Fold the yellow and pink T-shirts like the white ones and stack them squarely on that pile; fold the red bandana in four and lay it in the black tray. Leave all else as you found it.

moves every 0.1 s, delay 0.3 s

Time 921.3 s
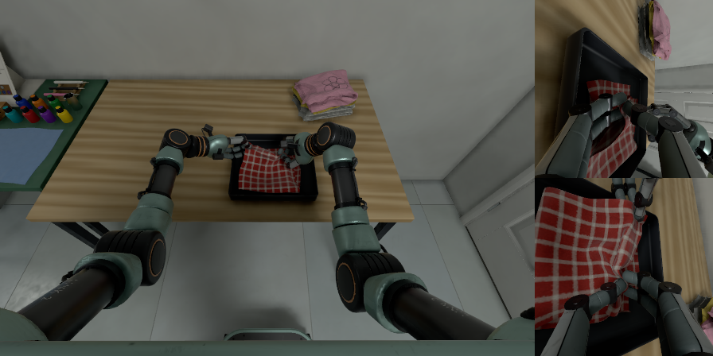C554 R510654380453576545497448585000t500495643i512506645m488506644e543619275 L481654387577548542553415501000t500505643i512495645m488494645e437614283 E500554

R500500502503500500500 L501500501494496507500
R500501502503500501500 L500500501495495507500
R500500502504500501500 L501500502495495507500
R501501502503500500500 L501501503494496508500
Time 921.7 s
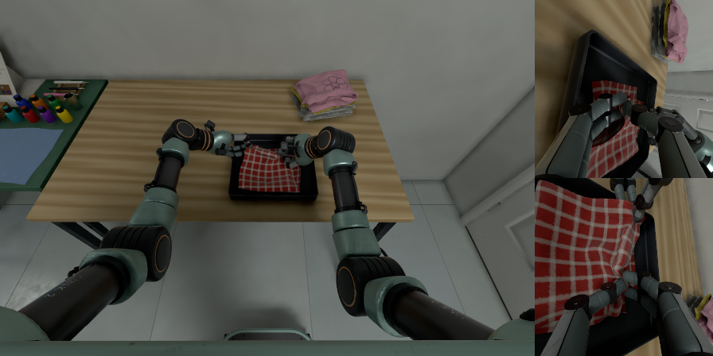C554 R510655382452572550498442582000t500495643i512506645m488506644e543619273 L481654388569561540562422512000t500505643i512495645m488494645e440612284 E500554

R501501503503501500500 L501503503493496508500
R500502503 L501504504492496508500
R500502502502500500500 L501504504492496508500
R500500503502500500500 L501504504493496508500
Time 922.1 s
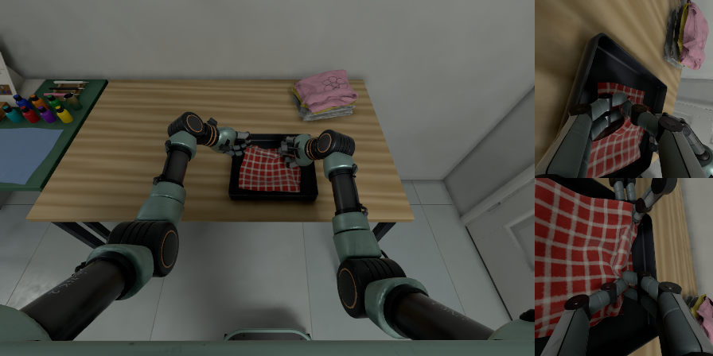C554 R510656383452570553498439579000t500495643i512506645m488506644e544620273 L481655389559571539569431522000t500505643i512495645m488494645e443611286 E500554

R500501502 L501504502494497507500
R500500502501500500500 L500503502496497506500
R500500501 L500502501497498505500
R500499501 L500501500498499503500
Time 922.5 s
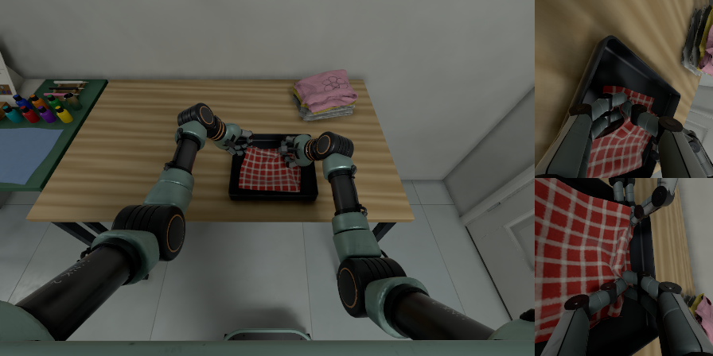C554 R510657385452569555499437578000t500495643i512506645m488506644e544620273 L481658391548581534574442533000t500505643i512495645m488494645e446605291 E500554

hold
R500498500t500514493i500488495m500489496
Rt500500499i500499499m500499500
R500498499t500492503i500506502m500507502
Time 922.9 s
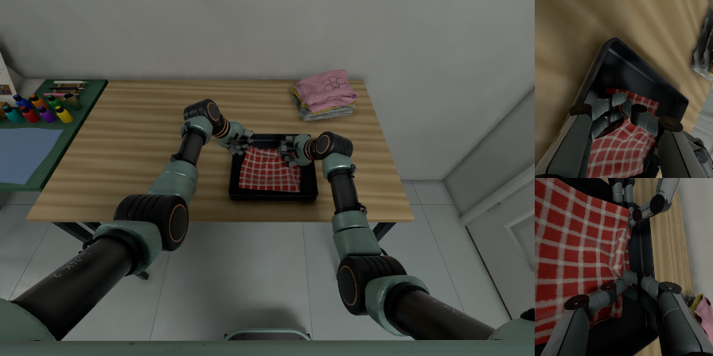C554 R510657386452568555499436577000t500495643i512506645m488506644e544619274 L481659392543585531576447538000t500505643i512495645m488494645e448601294 E500554

R500498499t500490503i500508502m500508502
R500497500501501500500t500488503i500510502m500510502
Rt500494501i500505501m500505501
R500498500t500495500i500505500m500505500
R500497500
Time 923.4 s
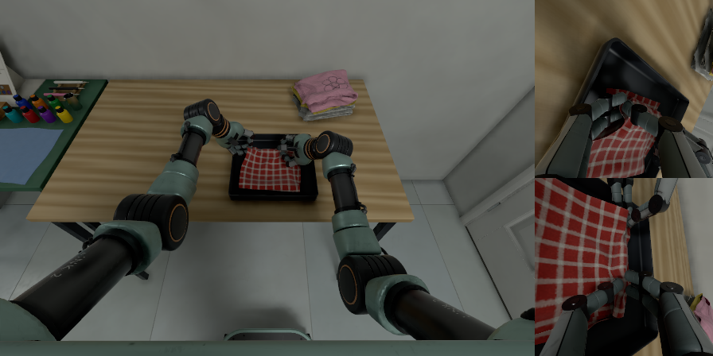C554 R510657386452568555499436577005t500489645i512511646m488511646e544619274 L481659392543585531576447537000t500505643i512495645m488494645e448601294 E500554

R501497501500500499500t500496500i500505500m500505500
R501497501i500503500m500503500
R500496501t500495500i500505500m500505500
R500496501500501500500t500497500i500503500m500503500
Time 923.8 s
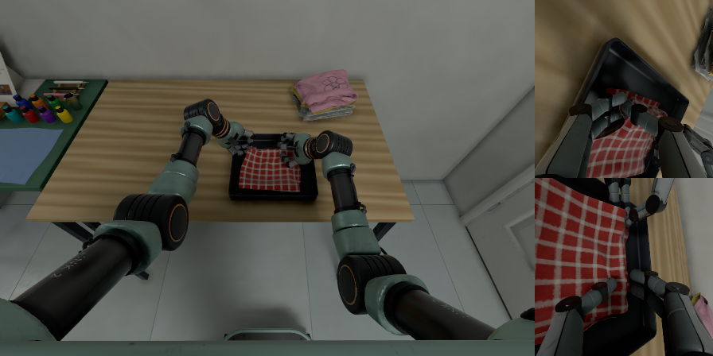C554 R510656387453568556499436577018t500482646i512517647m488517647e544619274 L481659392543585531576447537000t500505643i512495645m488494645e448601294 E500554

R500496501t500495500i500505500m500505500
hold
R500497500
hold
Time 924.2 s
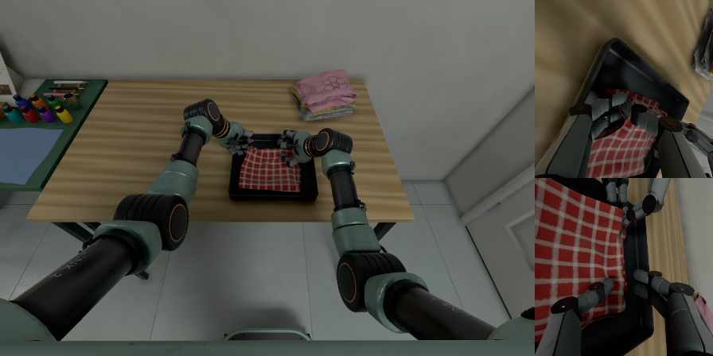C554 R510655387454568556499436577029t500476646i512522647m488522647e544619275 L481659392543585531576447537000t500505643i512495645m488494645e448601294 E500554

hold
hold
hold
hold
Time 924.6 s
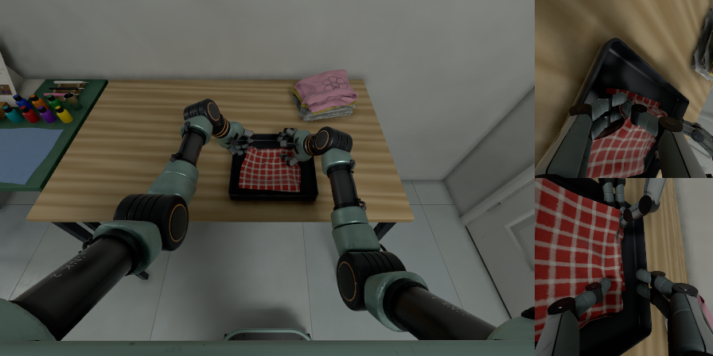C554 R510655388454568557499436577035t500473646i512525647m488525647e543618275 L481659392543585531576447537000t500505643i512495645m488494645e448601294 E500554

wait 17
L501498499
L502498499t500484491i500513493m500514494
L502498499t500495497i500504497m500505498
L502498499t500506502i500494501m500495501
L501497500t500508502i500492501m500493501
L501497500t500510503i500491502m500491502
R500498499 Li500494501m500494501
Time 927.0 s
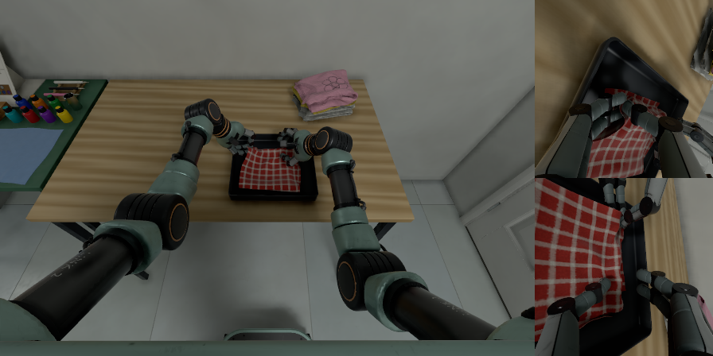C554 R510655388454568557499436577036t500473646i512526647m488526647e543618275 L481659392543585531576447537000t500506643i512495645m488494645e449601295 E500554

L501498499t500504500i500496500
Lm500498500
R500498499 L500497499t500502500i500497500m500498500
Lt500502500m500498500
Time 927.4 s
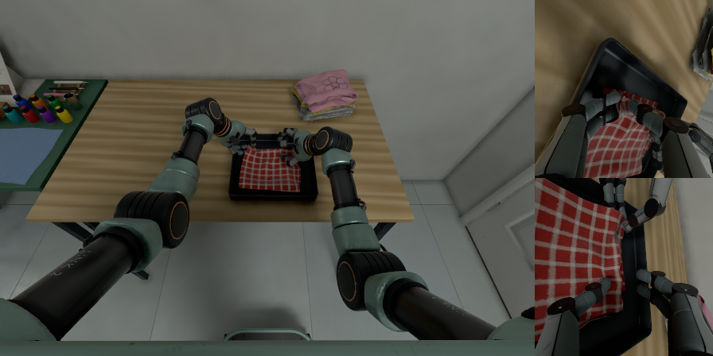C554 R510655388454568557499436577036t500473646i512526647m488526647e543618275 L482659393543585531576447537012t500515646i512486647m488486647e449600295 E500554

R500497499 L500497499t500503500i500497500m500497500
hold
Lt500503500i500497500m500497500
R501497499 L500498498i500498500
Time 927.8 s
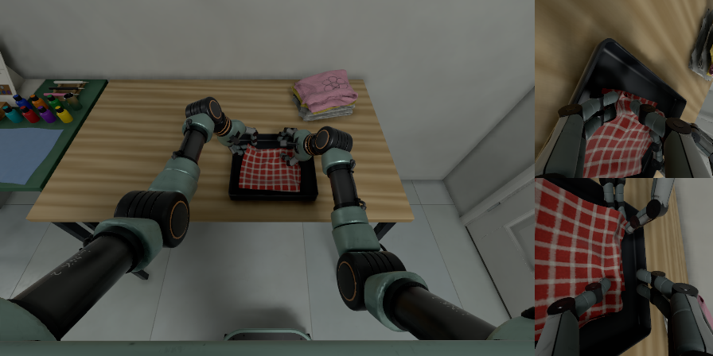C554 R510654388454568557499436577036t500473646i512526647m488526647e543618275 L482658393543585531576447537016t500517645i512484647m488484647e449600295 E500554

L500497499499500501500t500503500i500497500m500497500
R500496498501500500500 L499497499498500503500t500502500
R500496498 L498497499497500504500t500503500i500497500m500497500
R500495498 L497497498497500506500t500502500
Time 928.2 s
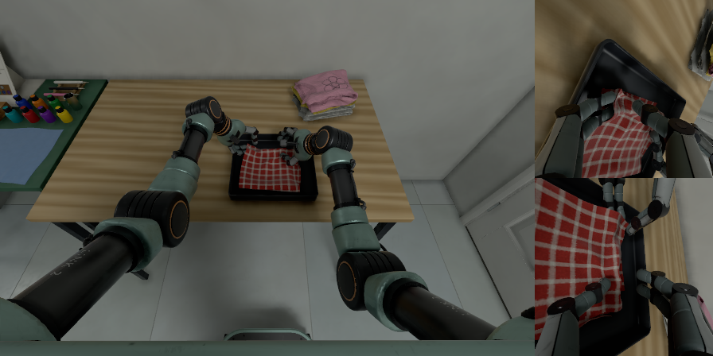C554 R510654388454568557499436577036t500473646i512526647m488526647e543618275 L482658393543585531576447537023t500521645i512481647m488481647e449600295 E500554

R501494499t500501500 L497497499496500507500t500502500i500498500m500498500
R501493498 L497497499496500506500
R501493498i500499500m500499500 L497496499497500505500m500499500
R501493498 L497496498498500504500
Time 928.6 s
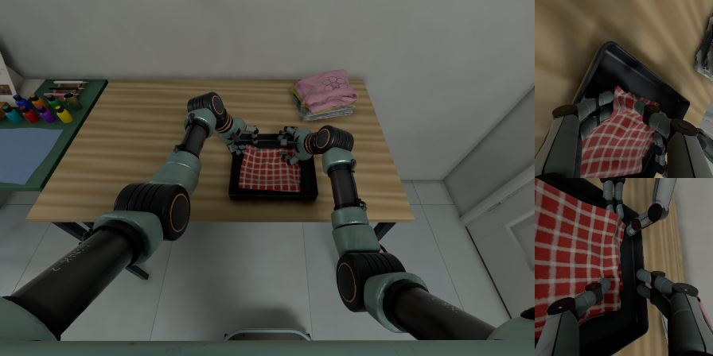C554 R510653388454568557499435576036t500473646i512526647m488526647e543619275 L481658393539587528578452539028t500523645i512478647m488478647e450597298 E500554

R501492498499500500500t500501500 L497495498499499503500
R502491499498500500500 L496493498499499501500
R502491499498499500500i500499500m500499500 L497490497499500500500
R503490499 L496487497499500500500
